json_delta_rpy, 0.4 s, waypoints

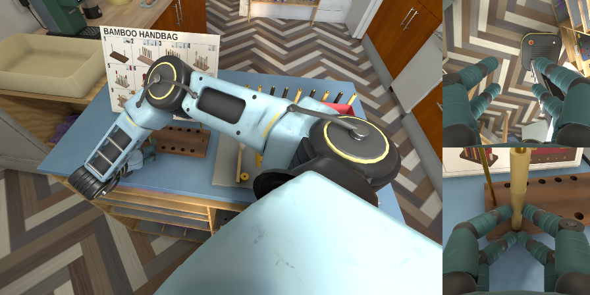R 529 -203 45, 31 -82 -49, -93 -36 3, 8, tips 19 -11 130, 19 13 131, -19 6 129, -19 -6 129. L 343 281 370, 0 0 -100, 0 -100 0, 40, tips 19 28 131, 19 -28 131, -19 -28 131, -19 28 131. Base. Head -51 54. Camera 100 -55 568, 37 -45 -81, -77 -63 0

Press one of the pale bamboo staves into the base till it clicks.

{"right": {"position": {"x": 0.1, "y": -0.1, "z": -0.8}, "grip": 0.00, "thumb": {"thumb_x": 0.0, "thumb_y": 0.5, "thumb_z": -0.5}, "index": {"index_x": 0.0, "index_y": -1.0, "index_z": -0.5}, "middle": {"middle_x": 0.0, "middle_y": -0.5, "middle_z": -0.5}, "ring": {"ring_x": 0.0, "ring_y": 0.5, "ring_z": -0.5}}, "left": {"position": {"x": -0.1, "y": -0.1, "z": 0.0}, "thumb": {"thumb_x": 0.0, "thumb_y": -0.6, "thumb_z": 0.3}, "index": {"index_x": 0.0, "index_y": 0.5, "index_z": 0.5}, "middle": {"middle_x": 0.0, "middle_y": 0.5, "middle_z": 0.5}, "ring": {"ring_x": 0.0, "ring_y": -0.6, "ring_z": 0.5}}, "base": {"forward": 0.1, "left": 0.0, "turn_left": 0.0}}
